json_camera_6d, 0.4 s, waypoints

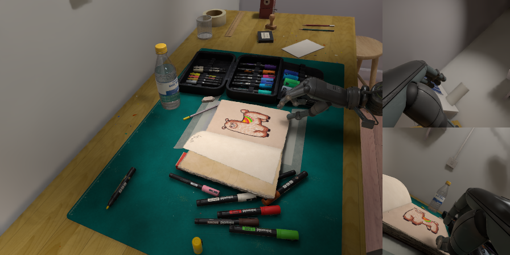R 297 -53 795, -61 41 67, -70 -67 -23, 15, tips 18 33 147, 18 79 149, 7 52 88, -12 48 79, -25 46 71. L 135 486 -40, -82 -34 46, 58 -45 69, 114, tips 18 13 147, 25 -124 148, 5 -124 149, -15 -125 145, -33 -123 122. Camera 589, -9 -72 -68
{"right": {"position": [0.297, -0.053, 0.795], "rotation": [-0.357, 0.616, -0.702, -0.703, -0.672, -0.232], "gripper": 0.015, "thumb": [0.018, 0.033, 0.147], "index": [0.018, 0.079, 0.149], "middle": [0.007, 0.052, 0.088], "ring": [-0.012, 0.048, 0.079], "little": [-0.025, 0.046, 0.071]}, "left": {"position": [0.135, 0.486, -0.040], "rotation": [0.026, -0.828, -0.560, 0.575, -0.446, 0.686], "gripper": 0.114, "thumb": [0.018, 0.013, 0.147], "index": [0.025, -0.124, 0.148], "middle": [0.005, -0.124, 0.149], "ring": [-0.015, -0.125, 0.145], "little": [-0.033, -0.123, 0.122]}}

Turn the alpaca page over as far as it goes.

{"right": {"position": [0.316, -0.054, 0.802], "rotation": [-0.377, 0.603, -0.703, -0.838, -0.546, -0.020], "gripper": 0.015, "thumb": [0.018, 0.033, 0.147], "index": [0.017, 0.078, 0.149], "middle": [0.007, 0.052, 0.088], "ring": [-0.012, 0.048, 0.079], "little": [-0.025, 0.046, 0.071]}, "left": {"position": [0.135, 0.487, -0.040], "rotation": [0.026, -0.828, -0.560, 0.575, -0.446, 0.686], "gripper": 0.114, "thumb": [0.018, 0.013, 0.147], "index": [0.025, -0.124, 0.148], "middle": [0.005, -0.124, 0.149], "ring": [-0.015, -0.125, 0.145], "little": [-0.033, -0.123, 0.122]}}
